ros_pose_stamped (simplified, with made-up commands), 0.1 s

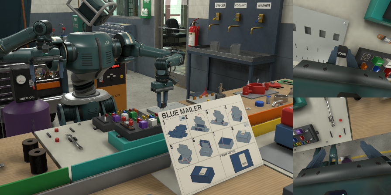R 336 -338 1125, 1 0 -100, -2 -100 0, 110. L 453 198 933, 1 0 -100, -1 -100 0, 27. Base. Camera 1672 -718 1431, -79 53 -29, 56 83 0
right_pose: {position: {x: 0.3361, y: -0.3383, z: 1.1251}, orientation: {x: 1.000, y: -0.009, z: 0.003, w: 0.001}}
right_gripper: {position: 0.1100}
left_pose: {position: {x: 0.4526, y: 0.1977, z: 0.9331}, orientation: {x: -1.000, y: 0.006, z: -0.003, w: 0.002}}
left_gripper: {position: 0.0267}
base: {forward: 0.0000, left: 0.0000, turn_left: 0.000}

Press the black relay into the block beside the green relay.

right_pose: {position: {x: 0.3360, y: -0.3382, z: 1.1247}, orientation: {x: 1.000, y: -0.009, z: 0.003, w: 0.001}}
left_pose: {position: {x: 0.4376, y: 0.1451, z: 0.9320}, orientation: {x: -1.000, y: 0.006, z: -0.003, w: 0.000}}
left_gripper: {position: 0.0177}
base: {forward: 0.0000, left: -0.0001, turn_left: 0.000}
